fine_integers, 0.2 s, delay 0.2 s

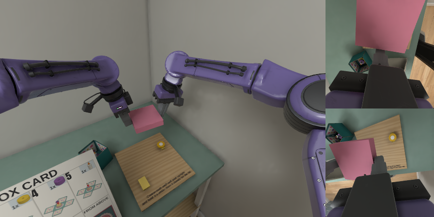R 602 -74 261, 9 27 -96, 31 -92 -23, 0. L 566 57 260, 4 -20 -98, -96 -28 1, 0. Base. Camera 136 -13 640, 79 -12 -61, -15 -99 0
60192,-7379,26143,-28465,-4345,-1899,0,56642,5686,26024,23992,-17970,2360,0,0,0,0

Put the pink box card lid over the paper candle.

60104,-7207,26158,-28398,-4353,-1873,40,56618,5488,26048,23956,-17956,2422,0,0,0,91
